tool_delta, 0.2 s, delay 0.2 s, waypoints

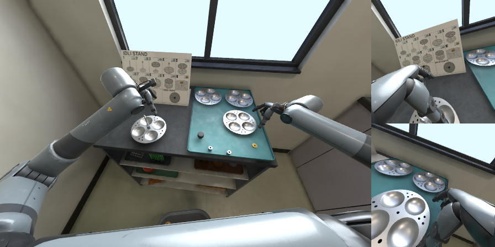R 395 497 457, -30 95 3, 18 2 98, 71, tips 17 -13 122, 29 106 123, 6 44 75, -13 40 67. L -147 382 436, 30 95 6, 26 -2 -97, 70, tips 17 13 122, 29 -104 124, 6 -43 75, -13 -40 66. Base. Head -5 50. Camera 545, 0 77 64, 100 0 0

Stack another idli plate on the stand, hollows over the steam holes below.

R500499500500500500499t500500500i500500500m500500499r500500499 L589517539497500507501t500500500i500498499m500500500r500500500 B500500500
